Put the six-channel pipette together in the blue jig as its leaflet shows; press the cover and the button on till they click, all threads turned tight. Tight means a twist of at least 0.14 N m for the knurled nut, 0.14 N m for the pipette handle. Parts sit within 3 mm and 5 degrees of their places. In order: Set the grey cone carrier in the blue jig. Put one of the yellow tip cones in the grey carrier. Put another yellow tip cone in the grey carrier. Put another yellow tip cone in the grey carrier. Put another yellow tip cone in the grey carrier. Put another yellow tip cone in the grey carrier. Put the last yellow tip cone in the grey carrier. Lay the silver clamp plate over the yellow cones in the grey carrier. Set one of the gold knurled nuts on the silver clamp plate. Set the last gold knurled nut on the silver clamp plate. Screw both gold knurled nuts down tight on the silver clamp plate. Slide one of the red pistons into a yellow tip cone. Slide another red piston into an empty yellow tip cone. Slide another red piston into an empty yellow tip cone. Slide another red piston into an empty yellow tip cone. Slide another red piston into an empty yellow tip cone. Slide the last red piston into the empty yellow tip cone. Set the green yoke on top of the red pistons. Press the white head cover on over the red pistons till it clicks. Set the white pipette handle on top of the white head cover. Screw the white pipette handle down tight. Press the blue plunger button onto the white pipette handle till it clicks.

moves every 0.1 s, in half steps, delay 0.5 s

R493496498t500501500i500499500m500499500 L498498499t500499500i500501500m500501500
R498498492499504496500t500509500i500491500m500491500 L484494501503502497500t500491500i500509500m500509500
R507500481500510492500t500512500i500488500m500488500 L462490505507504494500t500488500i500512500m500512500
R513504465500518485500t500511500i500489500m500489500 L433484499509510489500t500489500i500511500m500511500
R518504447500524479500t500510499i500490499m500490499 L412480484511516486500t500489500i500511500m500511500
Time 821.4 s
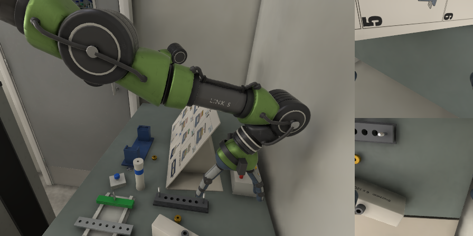C529 R535599335500600500600500501126t500425646i512574647m488574647e471512331 L511599482545588517411545503126t500575645i512426647m488426647e420555446

R515512431498532478500t500511500i500489500m500489500 L400478452511526486500t500489500i500511500m500511500
R516516420497538476500t500511500i500489500m500489500 L395480421511534488500t500489500i500511500m500511500
R513520411498542478500t500512500i500488500m500488500 L399484392510544493500t500489500i500511500m500511500
R508522402500546477500t500511500i500489500m500489500 L407490375508550498500t500489500i500511500m500511500
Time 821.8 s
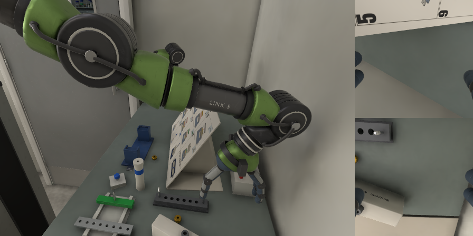C529 R536599334502600500600498498112t500435646i512564647m488564647e471514330 L508598483547587518412546505113t500566646i512436647m488436647e417556446

R501522398500548477500t500511500i500489500m500489500 L414498365504554501500t500489500i500511500m500511500
R494522395498550480500t500511500i500488500m500488500 L417504362501556504500t500489500i500511500m500511500
R486520398499552482500t500512500i500488500m500488500 L418508364498558507500t500493500i500506500m500506500
R481516399499550484500t500501500i500499500m500499500 L418510370498558509500t500491498i500507499m500507499
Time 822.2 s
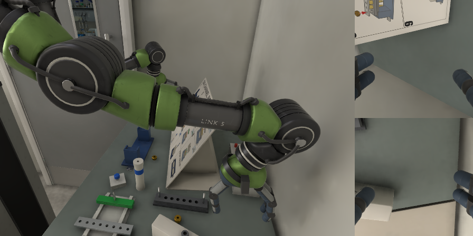C529 R540601323514599497597486480087t500447646i512551647m488551647e465522325 L492595475555582515417552521088t500553646i512448647m488448647e398561440

R473514402499550484500t500511498i500492499m500492499 L425512389497552509500t500497500i500504500m500504500
R465512402500550485500t500504500i500496500m500496500 L437512412498542507500t500491498i500507499m500507499
R455512403502552487500t500512498i500491499m500491499 L458510444497528505500t500481495i500516497m500516497
R449510405503554489500t500521494i500482496m500482496 L476506469t500494499i500504499m500504499
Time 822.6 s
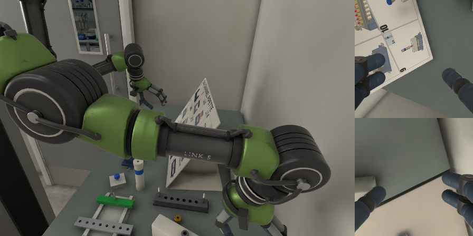C529 R541605306524597491585474455060t500461646i512538647m488538647e459530316 L478594452557582500427551547062t500540646i512461647m488461647e377561435

R442508409505554488500t500499500i500499500m500499500 Lt500506502i500497501m500497501
R437506414505552490500t500493502i500504501m500504501
R430504419506550492500
R425502424507550494500
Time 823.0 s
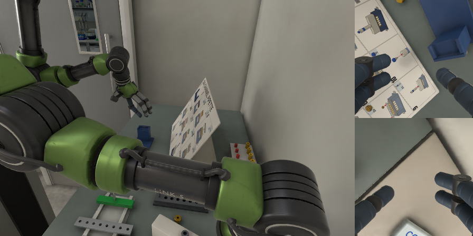C529 R536608289529594483566468432045t500469645i512531647m488531647e451536310 L466596434551584484441548565048t500532645i512467646m488467646e364558438

R419500430507550494500
R414498436508552493500
R410496441509550495500
R407494448512550497500
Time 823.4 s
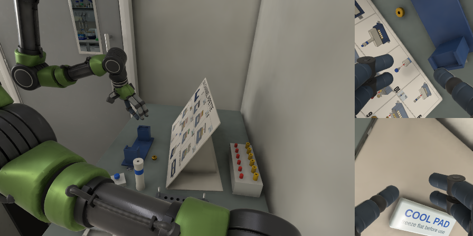C529 R527610274528593477540467415038t500472645i512527646m488527646e440543305 L464597431550585482443548567048t500533645i512468647m488468647e362558439

R403494456512548499500
R401496462514546498500
R397498470515546500500
R395502477516546499500
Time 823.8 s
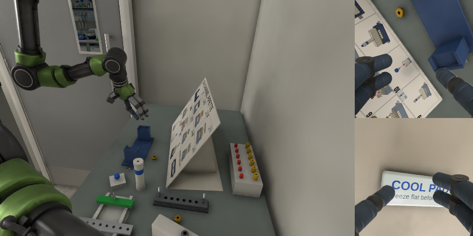C529 R514610262524593474513470405043t500469646i512529647m488529647e429549303 L464597431550585482443548567050t500534646i512467647m488467647e362558439

R396506487517546501500
R399510497517544501500
R402512506517540501500
R404514514519540501500
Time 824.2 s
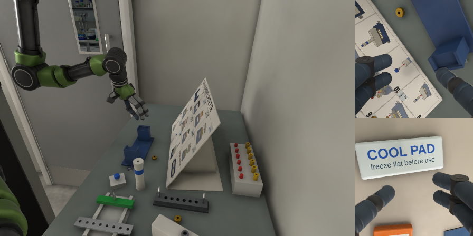C529 R498609254519595475486477404043t500469646i512529647m488529647e418554304 L464597431550585482443548567050t500534646i512467647m488467647e362558439

R404516522520538503500
R407516532522538504500
R408516540522534504500
R412514549525532505500
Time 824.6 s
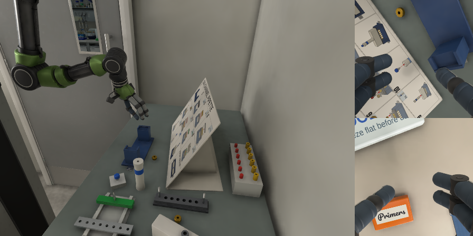C529 R481611252513597480462487409043t500469646i512529647m488529647e408558307 L464597431550585482443548567050t500534646i512467647m488467647e362558439

R421512550523526506500
R433510549521520506500
R453506539514512506500
hold
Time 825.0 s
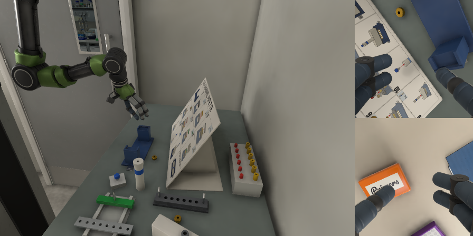C529 R466613256508599490443496418043t500469646i512529647m488529647e398560314 L464597431550585482443548567050t500534646i512467647m488467647e363558439

hold
hold
hold
R498496501 L498498501
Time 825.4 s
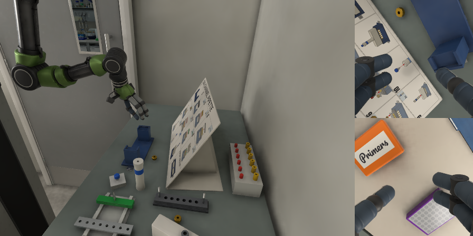C529 R453616264505600501431504428043t500469646i512529647m488529647e391561322 L464597431550585482443548567050t500534646i512467647m488467647e363558439

R498486501e500488500 L498488501e500488500
R498470501e500472500 L499470502e500472500
R498452501e500456500 L499452502e502456499
R498440501e500448500 L499440502e502448499
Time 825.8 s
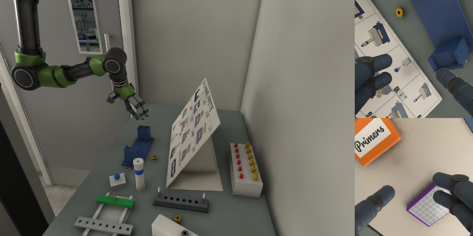C529 R451616266503600504430505429043t500469646i512529647m488529647e390561324 L464597431550585482443548567050t500534646i512467647m488467647e363558439

R498438501e500446500 L498438501e502446499
R498448501e500446500 L498446501e500446500
R498466501e500456500 L498464501e498456501
hold
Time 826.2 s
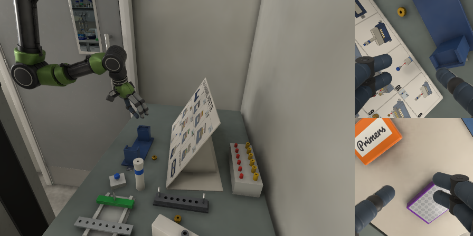C529 R451613266503600503430505429043t500469646i512529647m488529647e390560324 L464594431550585482443548567050t500534646i512467647m488467647e363556439

hold
hold
hold
B500500504
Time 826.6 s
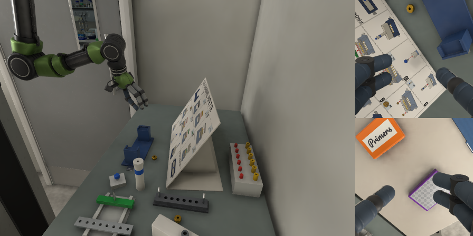C529 R451604266503600503430505429043t500469646i512529647m488529647e390551324 L464585431550585482443548567050t500534646i512467647m488467647e363548439

B501501513
B503502527
B504503541
B505503553
R501498504 B505504563
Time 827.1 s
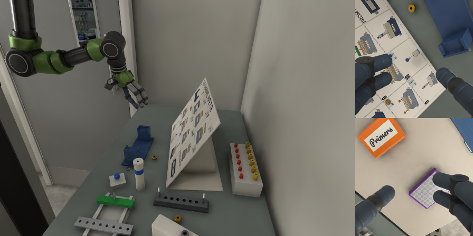C529 R451603266503600503430505429043t500469646i512529647m488529647e390548324 L464583431550585482443548567050t500534646i512467647m488467647e363545439

B506504571
B506505577
B507505580
B507505580
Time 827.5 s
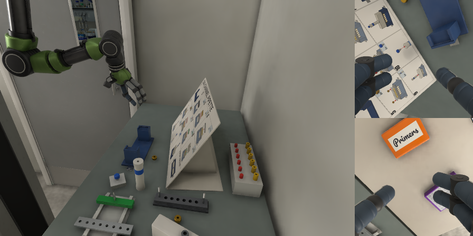C529 R462603274503600504436505423043t500469646i512529647m488529647e395548326 L461583440551585486438548562050t500534646i512467647m488467647e360545439

B507505578
L498500500 B506505573
B506504566
B505503556
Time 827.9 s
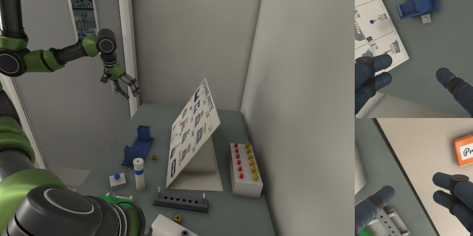C529 R484603297502600504454505412043t500469646i512529647m488529647e407548334 L449583460553585497426548548050t500534646i512467647m488467647e351545438

B504502544
B502502531
B501501517
hold
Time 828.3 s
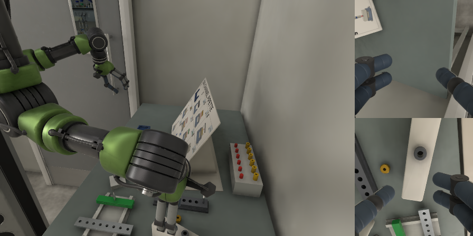C529 R502603327501600504474504404043t500469646i512529647m488529647e419548346 L433583478552585508418548531050t500534646i512467647m488467647e341545435

hold
hold
hold
hold
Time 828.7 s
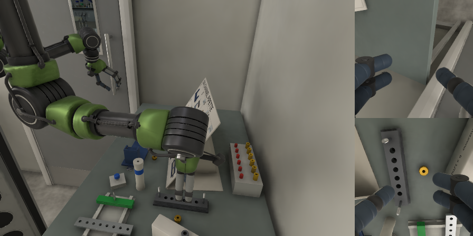C529 R509603343500600504485504401043t500469646i512529647m488529647e425548354 L423584485551585514415548521050t500534646i512467647m488467647e336545432

hold
R502510518
R507524534
R510534548500502500500
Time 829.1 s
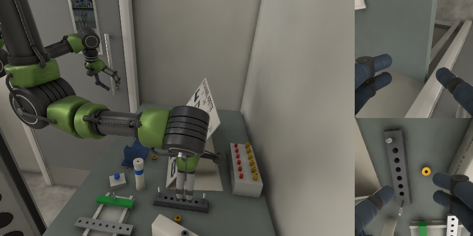C529 R509603344500600505485505401043t500469646i512529647m488529647e425548355 L422583485551585515415548521050t500534646i512467647m488467647e335545432

R510536550
R506524536501502498500
hold
R500502506
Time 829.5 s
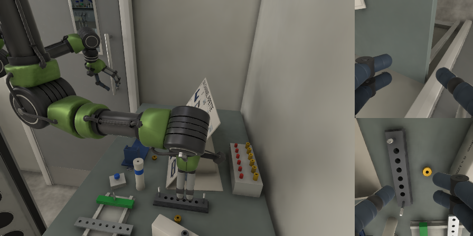C529 R509603345500600505485505401043t500469646i512529647m488529647e426548355 L422583485551585514415548521050t500534646i512467647m488467647e335545432

hold
hold
hold
hold
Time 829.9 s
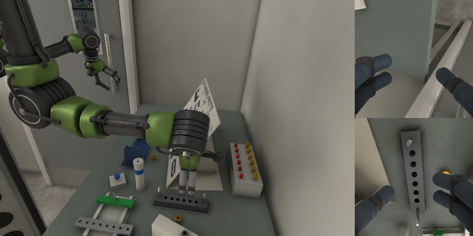C529 R511609352500600504484505401043t500469646i512529647m488529647e425548355 L422583485551585514415548521050t500534646i512467647m488467647e335545432

hold
hold
R496498499
hold
hold
R498498499
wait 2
R489488500
R482480502
R473484503
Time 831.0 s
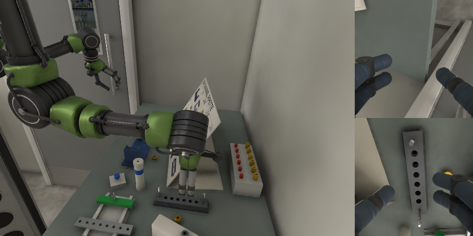C529 R511609353501600505484505401043t500469646i512529647m488529647e425548355 L422583485551585514415548521050t500534646i512467647m488467647e335545432

R473502503502500501500
R480532503
R487560502
R493584502
R496592501
R498584499
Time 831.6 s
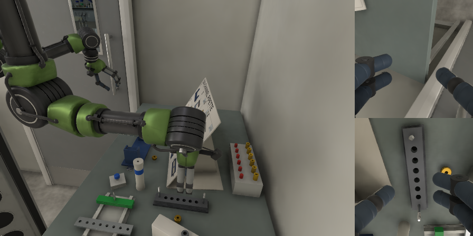C529 R509607353501600505485505401043t500469646i512529647m488529647e422548356 L422583485551585514415548521050t500534646i512467647m488467647e335545432

R498568499
R498540499
hold
hold
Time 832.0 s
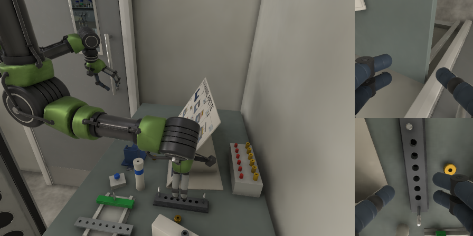C529 R506615353501600506484506401043t500469646i512529647m488529647e421548356 L422583485551585514415548521050t500534646i512467647m488467647e335545432

hold
R498500499t500505500i500496500m500496500
Ri500495500m500495500
Rt500505500i500495500m500495500
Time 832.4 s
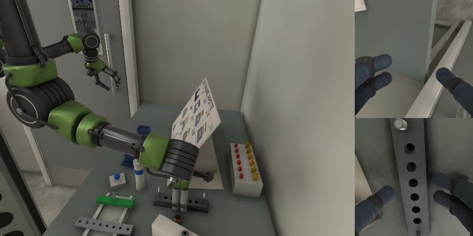C529 R506627353501600506484506401043t500469646i512529647m488529647e424548356 L422583485551585514415548521050t500534646i512467647m488467647e335545432

Rt500505500i500495500m500495500
Rt500505500i500495500m500495500
Rt500505500i500495500m500495500
Rt500501500i500498500m500498500
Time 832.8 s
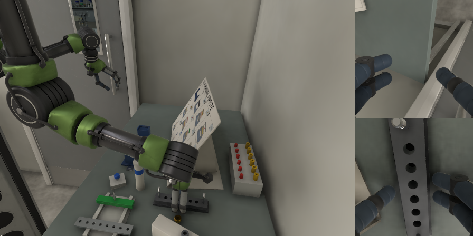C529 R506628353501600506484506401039t500471646i512528647m488528647e424548356 L422583485551585514415548521050t500534646i512467647m488467647e335545432

Rt500505498i500497499m500497499
Rt500508497i500495498m500495498
Rt500510497i500493498m500493498
R498488499i500492498m500492498
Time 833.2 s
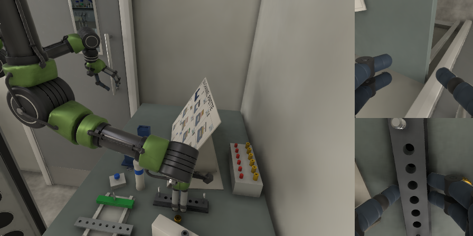C529 R506628353501600506484506401028t500477646i512522647m488522647e424548356 L422583485551585514415548521050t500534646i512467647m488467647e335545432

R498464499t500510497
R498430499t500510497i500491498m500491498
R498392499t500511496i500490497m500490497
R498374499
R498376499t500513496i500489497m500489497
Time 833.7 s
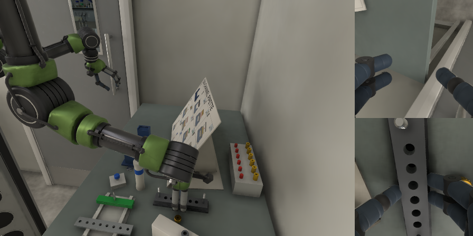C529 R506628353501600505484506401026t500478645i512522646m488522646e424548356 L422583485551585514415548521050t500534646i512467647m488467647e335545432

R503400499497498497500
R513428494493494491500
R529448489487484483500
R544454484482474474500
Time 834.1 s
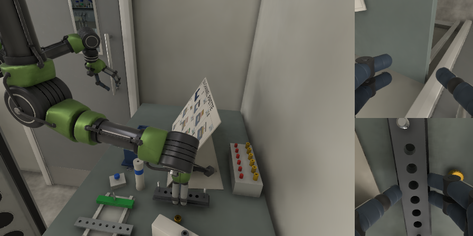C529 R506619353501600506484506401026t500479645i512522647m488522647e421548356 L423583485551585514415548521050t500534646i512467647m488467647e335545432

R555448483475464468500
R558440485471456462500
R559432489470452460500
R555428494469450461500
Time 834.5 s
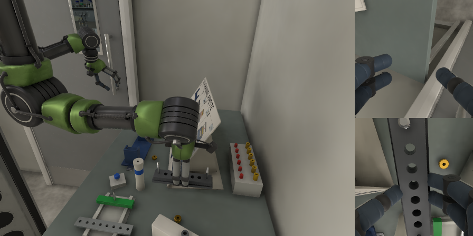C529 R507601353503600504486504401025t500479645i512522647m488522647e420548357 L422583485551585514415548521050t500534646i512467647m488467647e335545432

R551424501470448464500
R547420506470444464500
R540416512470442464500
R534416518470442466500
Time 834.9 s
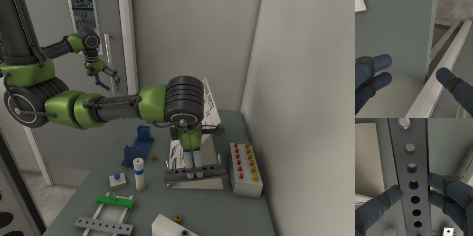C529 R516593350519598494503493400025t500479645i512522647m488522647e422548356 L422583485551585514415548521050t500534646i512467647m488467647e335545432

R525418524471444468500
R517422529473446469500
R507426534474446472500
R497432539474444472500
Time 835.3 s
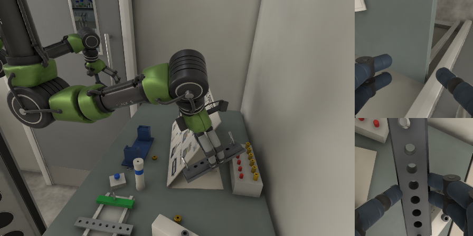C529 R525581350543589487528473408025t500479645i512522647m488522647e424548356 L422583485551585514415548521050t500534646i512467647m488467647e335545432

R487438544473444474500
R478446550475444474500
R466458554475444476500
R457466561473440475500
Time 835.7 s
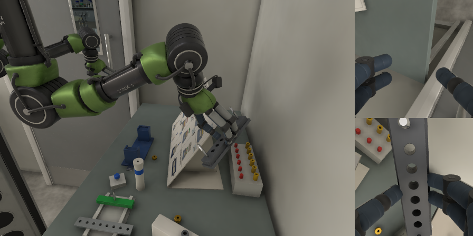C529 R531567353563577490548451427025t500479645i512521647m488522647e425548355 L422583485551585514415548521050t500534646i512467647m488467647e335545432

R445474572470434472500
R434478585466426471500
R424484594464422470500
R420486599463422472500t500511496i500489496m500489496
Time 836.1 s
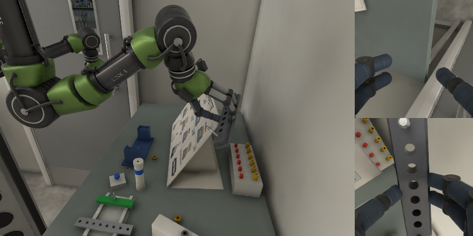C529 R531557361575566501559434454025t500479645i512521647m488521647e423548356 L422583485551585514415548521050t500534646i512467647m488467647e335545432

R420490605463422474500
R421494614462420476500
R426498618460420475500
R434502619459420477500
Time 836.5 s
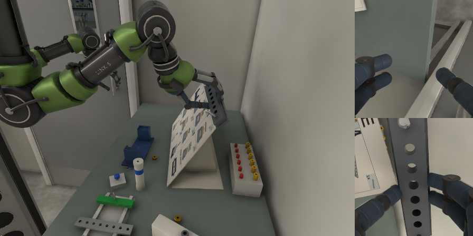C529 R523552372581556520558420488025t500479645i512521647m488521647e413547355 L422583486551585514415548521050t500534646i512467647m488467647e335545432

R444506616459420477500
R454510613459420479500
R461512605458422481500
R466514590459428483500
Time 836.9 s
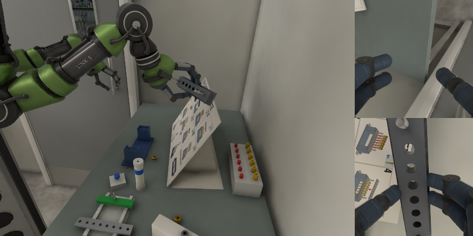C529 R510550390574551544541414530025t500478645i512521646m488521646e403546350 L422583486551585514415548521050t500534646i512467647m488467647e335545432

R472516573463436485500
R476522557467444486500
R477528547468448489500
R476538538468448489500
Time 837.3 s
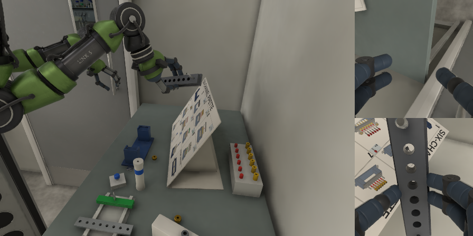C529 R500551410556555562509422561025t500478645i512521646m488521646e406546345 L422583485551585514415548521050t500534646i512467647m488467647e335545432

R475546529468448489500
R474554518468450489500
R474562508465450490500
R473568499464448489500
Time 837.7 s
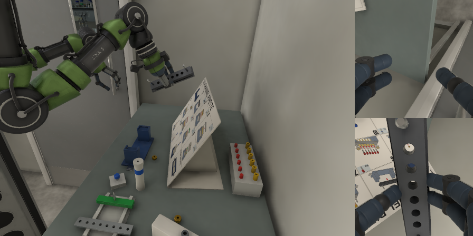C529 R495554424537565566475438575025t500478645i512521646m488521646e415547348 L422584486551585514415548521050t500534646i512467647m488467647e335545432

R471574487460446488500
R470580477458444487500
R472582467455444488500
R474580459453446488500
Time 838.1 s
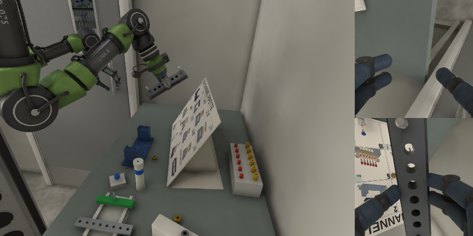C529 R491562430522575562450454574025t500478645i512521646m488521646e418548350 L422584486551585514415548521050t500534646i512467647m488467647e335545432

R475578451451446489500
R476576441449446488500
R478572435450448491500
R482564432452456491500
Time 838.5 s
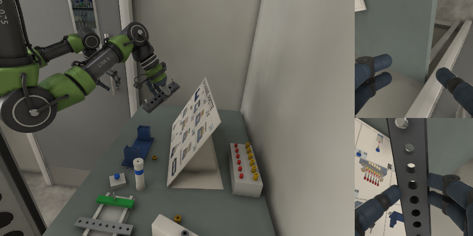C529 R486574429510587548427474563025t500478645i512521646m488521646e417548348 L422584486551585514415548521050t500534646i512467647m488467647e335545432

R485554442462466495500
R489548458473480497500
R494548475485490499500
R498554489
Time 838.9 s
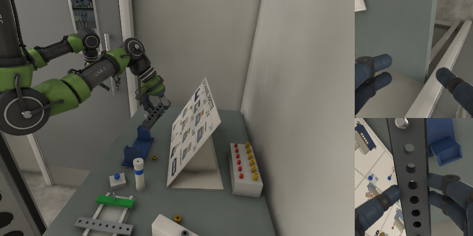C529 R482588421504597525409494541025t500478645i512521646m488521646e415547344 L422583486551585514415548521050t500534646i512467647m488467647e335545432

R498550495498498499500
R498532499
hold
hold
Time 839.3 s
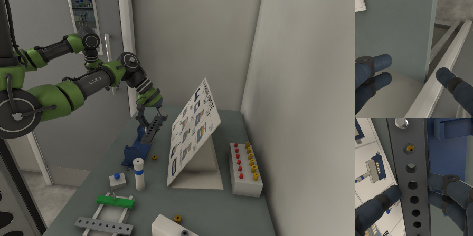C529 R479598411505600502402504520025t500478645i512521646m488521646e413546340 L422583486551585514415548521050t500534646i512467647m488467647e335545432

R498498499
hold
R496498501
R484498509499500502500
